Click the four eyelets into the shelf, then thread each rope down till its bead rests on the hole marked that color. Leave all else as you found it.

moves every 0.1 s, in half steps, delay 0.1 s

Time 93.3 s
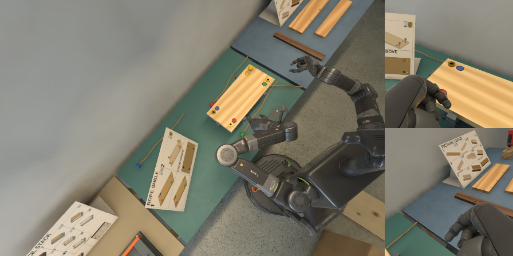C570 R606763422433571522531500595014t515526624i515567625m506544574r490540566l479539559e694775379 L550765351495576565600499508029t515483624i515423625m506457575r490460566l478461560e508726291

B476528530
B467537539
B461543546
B459546549
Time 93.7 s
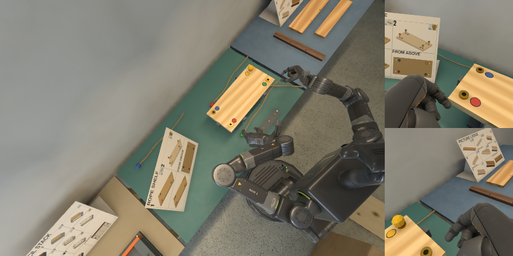C570 R587762400431571515520500598015t515526624i515567625m506544574r490540566l479539559e679775368 L539765323489576564598499518029t515483624i515423625m506457575r490460566l478461560e503726259

B461543548
B466538542
B473530534
B484519521
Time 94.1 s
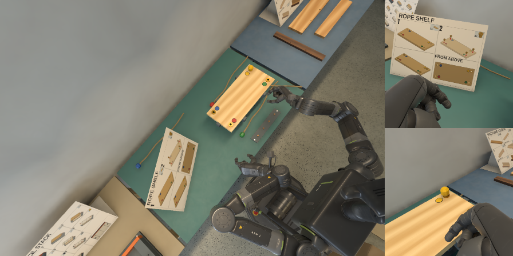C570 R568762372430571506508499600015t515526624i515567625m506544574r490540566l479539559e664775353 L530765290481576563595499530029t515483624i515423625m506457575r490460566l478461560e502726224

hold
hold
hold
hold
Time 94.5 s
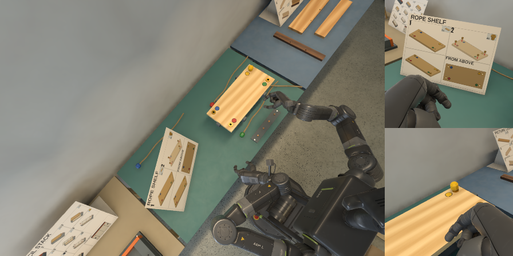C570 R566763370429571505507500600015t515526624i515567625m506544574r490540566l479539559e662775351 L529765288480576562595499532029t515483624i515423625m506457575r490460566l478461560e502726220

hold
hold
hold
hold
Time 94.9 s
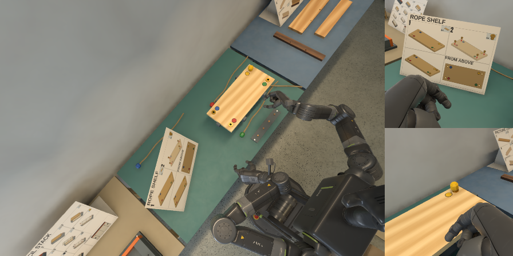C570 R566762370429571505507500600015t515526624i515567625m506544574r490540566l479539559e662775351 L529765288480576562595499532029t515483624i515423625m506457575r490460566l478461560e502726220

hold
hold
R497498497 L500502500500502500500
R486496493500498498500 L503516516502508500500
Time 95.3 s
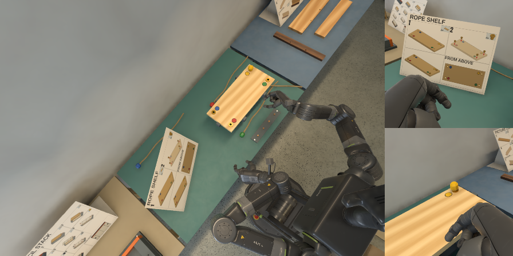C570 R566763370429571505507500600015t515526624i515567625m506544574r490540566l479539559e662775351 L529765289480576562595499531029t515483624i515423625m506457575r490460566l478461560e502726220

R473494489499496496500 L506534536502516500500
R458494486501492494500 L508556558502524500500
R452492486501492494500 L509568572502530502500e501534516
R456494487501494494500 L511574578504534501500
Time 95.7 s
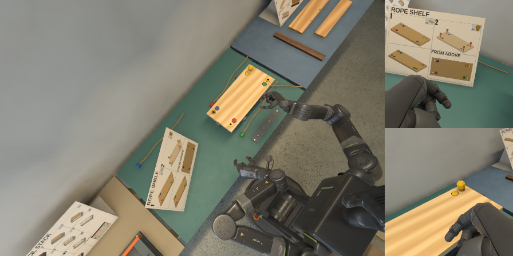C570 R560762369431573502503500600015t515526624i515567625m506544574r490540566l479539559e656775352 L531774297488575565598499520029t515483624i515423625m506457575r490460566l478461560e502730222

R469494490499496496500 L511572579504534501500e503566512
R484498491 L513576579504536499500e503594505
R497496495500498500500 L512574577504534499500e508584507
R501494496 L511572579504534501500e513560514
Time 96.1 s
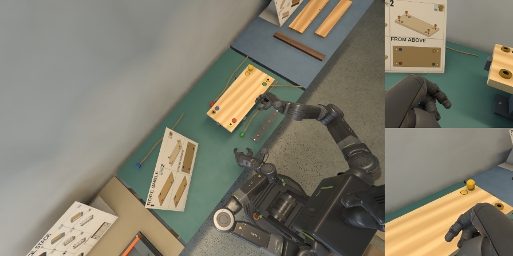C570 R555762367433575500501500600015t515526624i515567625m506544574r490540566l479539559e648775352 L533789314504574567600499496029t515483624i515423625m506457575r490460566l478461560e503742225

L513572581504534501500e514538519
L513574579504536501500e517536523
L511572578504534499500e520536526
L507558562504526499500e519530522
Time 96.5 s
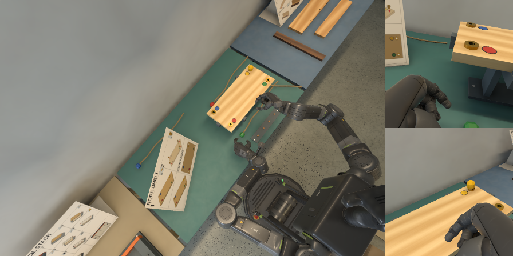C570 R555762367433574500500500600015t515526624i515567625m506544574r490540566l479539559e648775352 L536805331519573566596500472029t515483624i515423625m506457575r490460566l478461560e506752229

L505538544504518499500e516520519
L504518520502510502500
L501506506
L500498498
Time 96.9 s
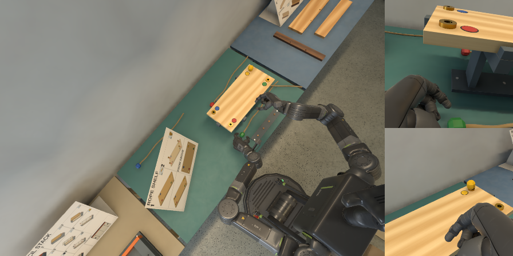C570 R555762367433574500500500600015t515526624i515567625m506544574r490540566l479539559e648774352 L538812339527572564592500461029t515483624i515423625m506457575r490460566l478461560e510757233

hold
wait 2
L501514504500504500500t500497500i500503500
R500496498 L501530512500508500500t500495500i500505500
L501540516500510500500
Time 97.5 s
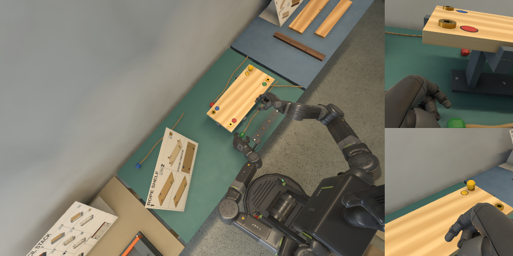C570 R555762367433574500500500600015t515526624i515567625m506544574r490540566l479539559e648774352 L537813339527572564592500461028t515483624i515423625m506457575r490460566l478461560e510757233

R500498498 L501534514502510500500t500496500i500505500e512538499
L504522507t500496500i500505500e509534496
R501498496 L500506500i500505500e503518495
Lt500496500i500505500
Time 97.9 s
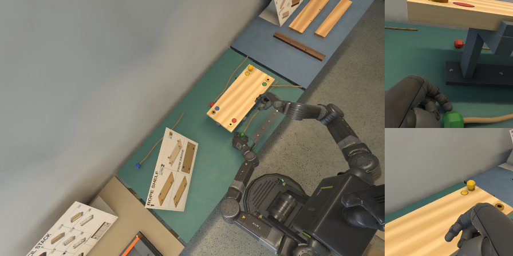C570 R555762367433574500500500600015t515526624i515567625m506544574r490540566l479539559e648775352 L538821342531572562589500455020t516478624i515429625m506457575r490460566l478461560e512764233

L499496496500500500500t500496500i500505500
Lt500496500i500505500
L501496494t500497499i500504499
L504480479t500492498i501509497m500500497r500500498l501499498
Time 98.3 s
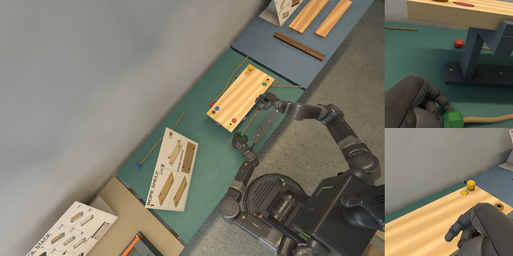C570 R555762367433574500500500600015t515526624i515567625m506544574r490540566l479539559e648775352 L538820342531572562589500455015t516475625i515433626m506457575r490460566l478461560e512764233

L505458458t501486496i502514495r500500497
L505434436t501485496m500500497l501499497e466464454
R498496492 L504422421500498500500t501485496m500500497r500500497e460452445
R491500479502498500500 L495414421500494500500m500500497r500500497l500500498e464448446
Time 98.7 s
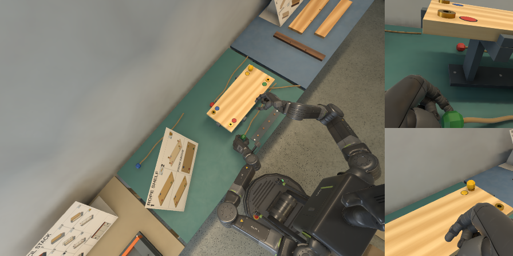C570 R555762367433574500500500600015t515526624i515567625m506544574r490540566l479539559e648775352 L539813335531572562589500455014t516474624i515435625m507456572r490460564l479460557e508761228

R482504463500494500500 L484410424500490500500i502513496m500500497l500500498e467448444
R474504446500490500500 L469408433500484498500m500500497r500500497l500500498e472446447
R467506433500488500500 L460408437500480498500e476446448
R464506428500488500500 L456406438500478500500m500500497r500499497l500499498e481444451
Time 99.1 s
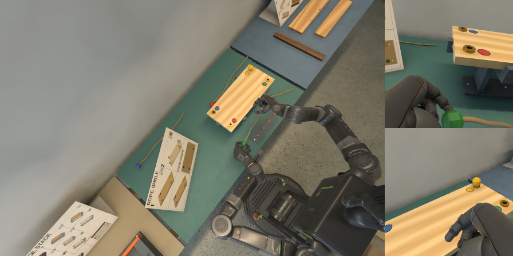C570 R552763361433574498496500600015t515526624i515567625m506544574r490540566l479539559e645776351 L536796320527572564592500462013t516474624i515435625m507456568r490460561l479460555e501750216

R464506428500488500500 L456406440500478500500e486446452
R464508428500488500500 L456406440500478500500m500500497r500499498l500499498e487442448
R464506428500488500500 L457406442500480498500
R466506428500486500500 L455404442498480500500m500499498r500499498l500499498
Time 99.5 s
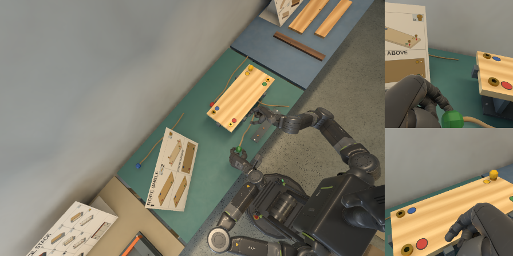C570 R544764347434574492488500599015t515526624i515567625m506544574r490540566l479539559e636778349 L526777309517571568597500476013t516474624i516435625m507456565r490459558l478459553e498739206

R466506428500486500500 L455404444498480500500
R464506430500488500500e457504483 L458404446500482500500e503446448
R464506430500488500500e455502481 L458404448500484500500m500499499r499498499e505448446
R464508430500488500500e457504479 L458400450500484500500e509450447
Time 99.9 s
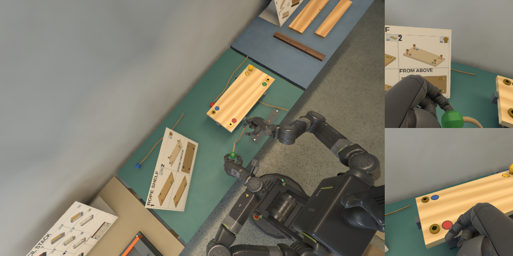C570 R537766332435574486479500598015t515526624i515567625m506544574r490540566l479539559e627780345 L517759297507572569599500490014t516474624i516435625m507455563r490458556l478458551e497729195

R466512429500488500500 L458402450500484500500
R470522435500488502500 L459400452500486500500
R473536440500488502500 L461404453500486500500
R480554455500492500500 L469416460500488500500
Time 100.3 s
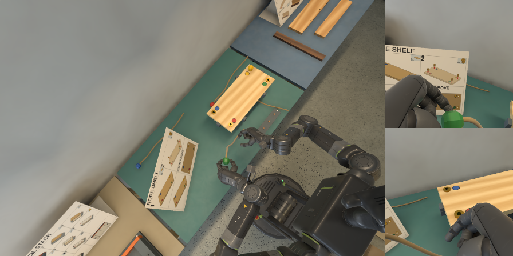C570 R530769318436574481471500596015t515526624i515567625m506544574r490540566l479539559e619782340 L508739287500572570600500500014t516474624i516435625m507455562r490457556l478458551e499720185

R488562472500496500500e513530485 L477438470500492500500
R497558488 L486458481498496500500e509480484
R502542498 L492470490500496500500
R502520502 L499484496
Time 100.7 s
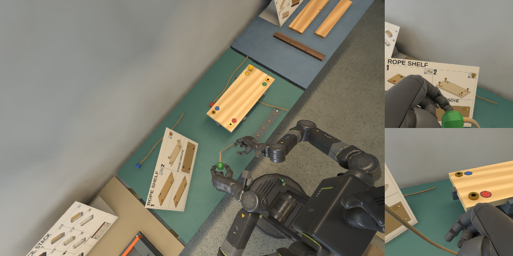C570 R526782311437575479467500594015t515526624i515567625m506544574r490540566l479539559e621788336 L501725280496572569600499507014t516474624i516435625m507455562r490457556l478458551e501715179

L502494498
hold
L502498500
hold
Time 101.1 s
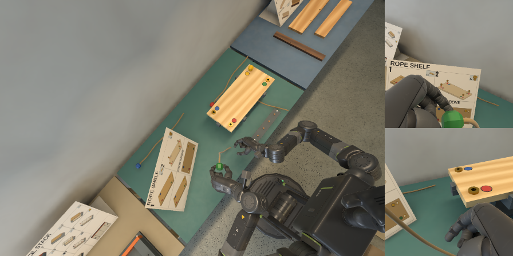C570 R526784311437574478467500594015t515526624i515567625m506544574r490540566l479539559e621789336 L501724280495572570600499508014t516474624i516435625m507455562r490457556l478458551e501715179

hold
hold
R506498501 L507498503
R507498503
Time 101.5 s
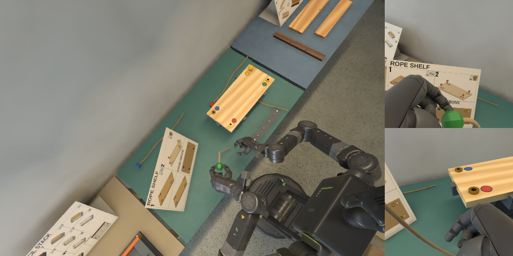C570 R526784311437574478467500594015t515526624i515567625m506544574r490540566l479539559e621789336 L501724280495572570600499508014t516474624i516435625m507455562r490457556l478458551e501715179

hold
L504496501
hold
hold
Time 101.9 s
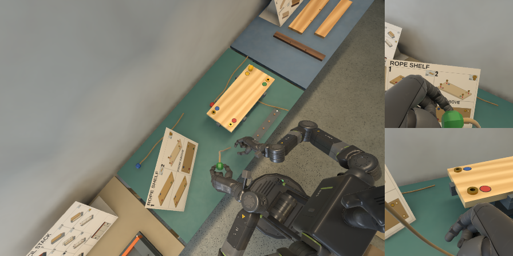C570 R527784312437574478467500594015t515526624i515567625m506544574r490540566l479539559e622789336 L501724280495572570600499508014t516474624i516435625m507455562r490457556l478458551e501715179

hold
hold
R491492498505498495500
R479488496510500488500
R466482493517500482500
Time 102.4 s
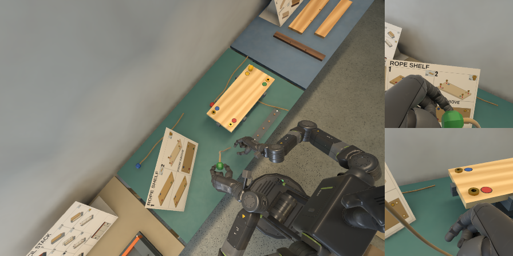C570 R525783312439576480467498594015t515526624i515567625m506544574r490540566l479539559e621788336 L502724280495572570600499508014t516474624i516435625m507455562r490457556l478458551e501714180

R457480491520500479500
R449480491522500477500
R445488491520502477500
R447500493515500484500
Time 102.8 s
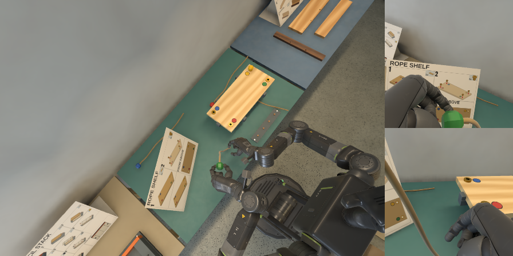C570 R516780310451587491466491594015t515526624i515567625m506544574r490540566l479539559e607780333 L501724280495572570600499508014t516474624i516435625m507455562r490457556l478458551e501714180

R454510494509500492500e461476482
R469512497
R481508498
hold
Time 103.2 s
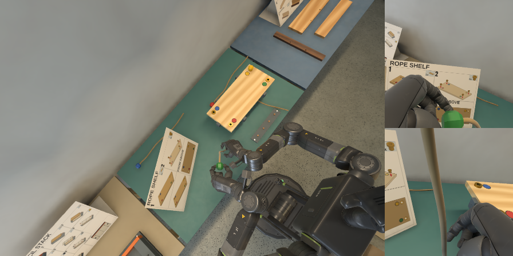C570 R507783309456590496466488593015t515526624i515567625m506544574r490540566l479539559e597775329 L501724280495572570600499508014t516474624i516435625m507455562r490457556l478458551e501714180

hold
hold
Rt500503500i500496500 Lt502479494i503520494m500500501
R504498499 Lt502475492i503523492
Ri500495500 Li503524492
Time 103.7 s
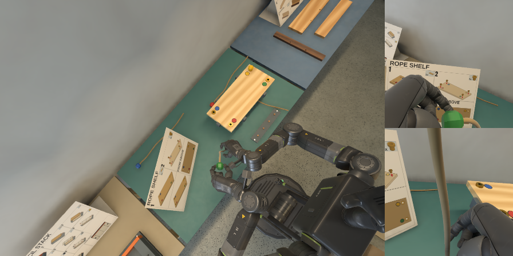C570 R507783309456590496466488593013t515527624i515566625m506544574r490540566l479539559e597775329 L501724280495572570600499508014t516474624i516435625m507455563r490457556l478458551e501714180

Rt500503500i500495500 Lt502474491i504524491
R504498501i501495500
Rt500503500i501495500
Rt500503500i501495500
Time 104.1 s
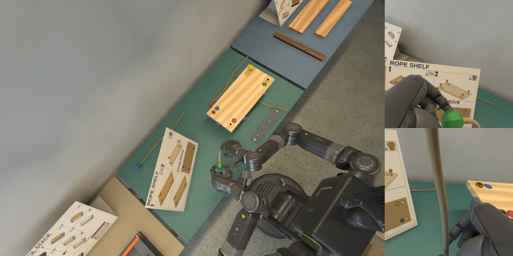C570 R507783309456590496466488593006t515530624i516560625m506544574r490540566l479539559e597775329 L501724280495572570600499508013t516473624i515435625m507455563r490457556l478458551e501715180

Ri500495500
Rt499503500i500495500
R502492502500502500500t499503501i500495500 L504494499
R503472503498504502500t500503501i501495500 L504478491498502500500
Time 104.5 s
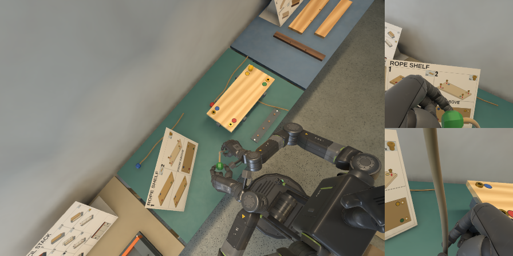C570 R507783309456590496466488593001t515533624i516555626m506544574r490540566l479539559e597775329 L501724280495572570600499508013t516473624i515435625m507455563r490457556l478458551e501715180

R505444505495504505500t500505500i501494499 L504458481498506500500
R506418509493506506500t500508499i501493498e485454514 L504440471498508502500
R506400511493508508500t500505499i500496499e484420528 L505432464498510502500
R507390515494510510500t501514495i502486495m500500498r500500499l500501499e488396537 L505430464498510500500
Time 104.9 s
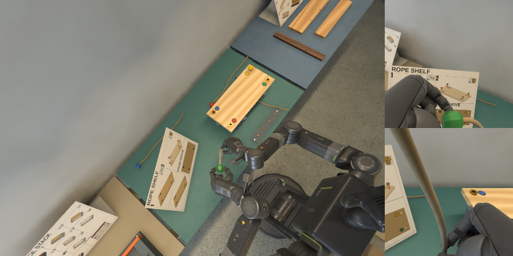C570 R507771311453588494470490595000t515534625i516554626m506544575r490540566l479539559e595771329 L502715276498572569600500504013t516473624i515435625m507455563r490457556l478458551e502713177

R507388515492510510500t502523491i504476490m500500497r500500497l501500498e494386538 L505434466498510500500
R507390515490510508500t503529488i506470486l501500497e498384531 L506440470498510500500
R507390515490508508500m500500497r500500497l501500497e503384524 L507442474498510500500
R509390523491510508500m500500497r500500497e512384520 L508448482498510500500
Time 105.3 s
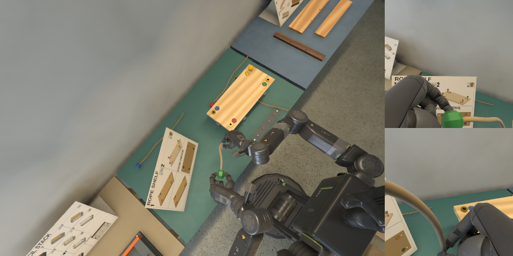C570 R508749313447584493477494597000t516534625i517550625m506544572r490540563l479539557e594749337 L502703269503573568600500496013t516473624i515435625m507455563r490457556l478458551e505710172

R511396530492510510500t502530488i505473486m500500497l500500498e527388523 L509456496496510501500
R515404550492510510500m500500497r500500497l500500498e537408521 L515468523496510501500
R518422572491508508500m500500497l500500498e538446523 L519486549498512500500
R519442590491508508500m500500497r500501497l500501498e541482528 L522506575498510502500
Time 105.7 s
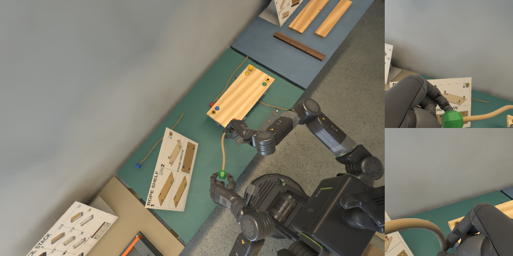C570 R510727323440580492485499599000t516535625i517551625m506544567r490540559l479539554e600725342 L505695271508575566599500488013t516473624i515435625m507455563r490457556l478458551e505705177

R521470600493508508500m500500497l500501498e546502533 L521532588498510500500
R518488584495506507500m500500497 L519538580498508500500
R514496566497504505500r499501498l500501499 L516536564500506500500
R513498550m500501498l500501499 L516532554500506502500
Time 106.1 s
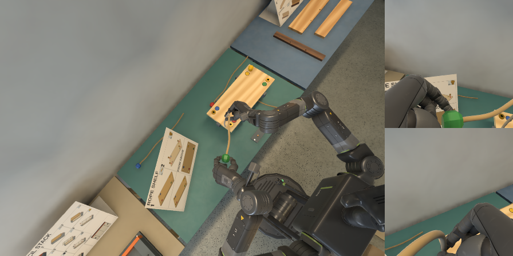C570 R512724339437577491489502599000t516535625i517551625m506544564r490541557l479540552e607725347 L508701286511576564598500483013t516473624i515435625m507455563r490457556l478458551e504705185

R512498548498502502500 L515532552
R513500550498502502500r500502499l500501499 L514530554500504500500e499500541
R514504554498504502500 L515530560500506500500
R514504556498504502500 L513530563500506500500
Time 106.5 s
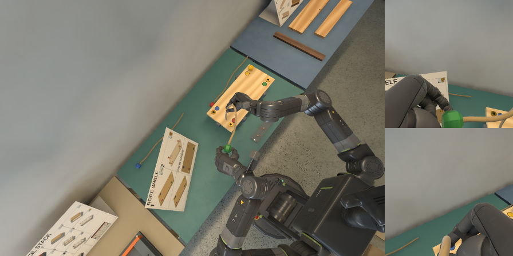C570 R514724349436576491490503599000t516535625i517551625m506545563r490543556l478542551e611727350 L510708297513576563598500479013t516473624i515435625m507455563r490457556l478458551e503706194

R512502555499502504500 L515532562500506500500
R512500555499502504500 L513530563500504500500
R513500552498502502500 L514528565498504502500
R511500541498502502500 L511522551498504502500
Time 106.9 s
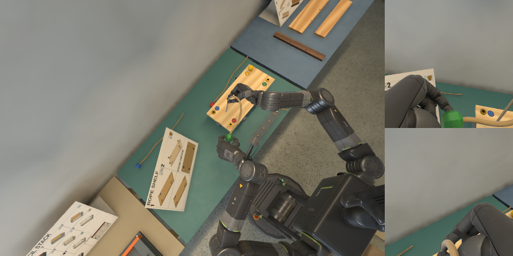C570 R517725362434575491492505600000t516535625i517551625m506545563r490543556l478542551e617730353 L513715312516577562597500475013t516473624i515435625m507455563r490457556l478458551e504708207

R508500527498502502500 L510512535
R504498511 L505504513
L502500502502500500500
hold
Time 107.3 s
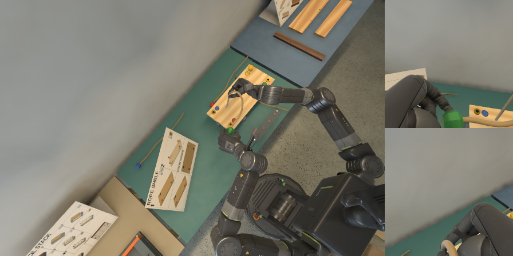C570 R518725367433574491493505600000t516535625i517551625m506545563r490543556l478542551e618731354 L514718317516577562597501474013t516473624i515435625m507455563r490457556l478458551e504708211

hold
hold
hold
R502498498
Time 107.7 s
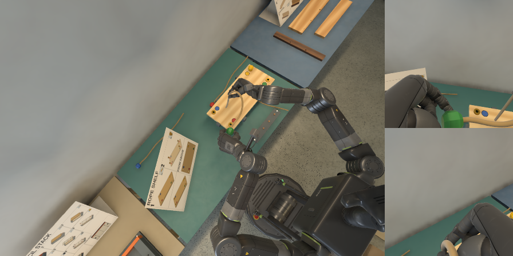C570 R517725366433574491493505600000t516535625i517551625m506545563r490543556l478542551e618731354 L514718317516577562597500474013t516473624i515435625m507455563r490457556l478458551e504709211

R499498496 L499496496
hold
R501498496
hold
